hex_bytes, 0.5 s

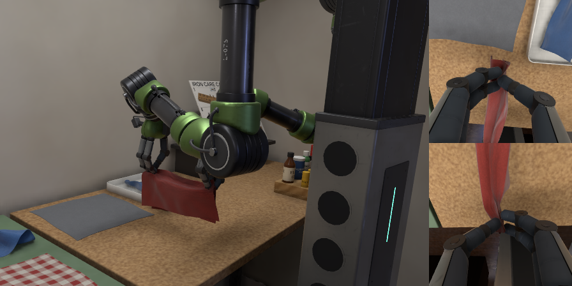R 6 273 895, -3 100 -7, 59 8 81, 0, tips 0 -8 143, 12 9 145, -12 10 145. L -152 272 1008, -6 100 3, 59 1 81, 0, tips 0 4 142, 12 -7 145, -12 -7 144. Base. Camera 1226, 1 19 98, 100 -6 0

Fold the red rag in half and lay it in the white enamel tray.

82D8507BB7EF7FB81EFFF8008008008008008008008008008398647C98087FC800FFD800800800800800800800800800800800800
